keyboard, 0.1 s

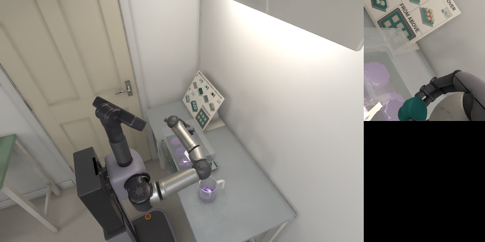R 6 912 854, 0 100 1, 83 0 56, 28, tips 12 17 105, 20 57 106, 5 57 105, -9 36 47. Base. Camera 1099, -2 68 73, 100 3 0

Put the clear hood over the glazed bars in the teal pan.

> f2 x15
